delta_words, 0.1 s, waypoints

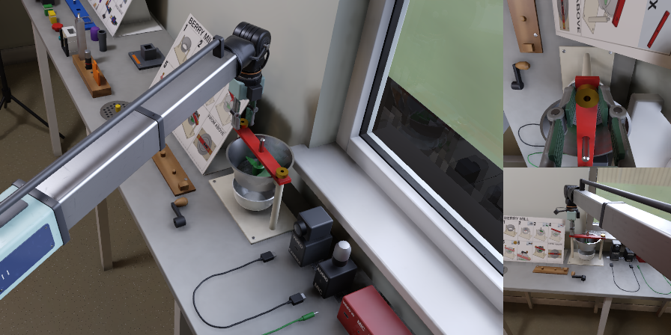R 62 882 1198, 0 100 0, 85 0 53, 29. Camera 1089, 6 65 75, 100 -9 0

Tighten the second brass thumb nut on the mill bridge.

R away 1 cw 40 close 10
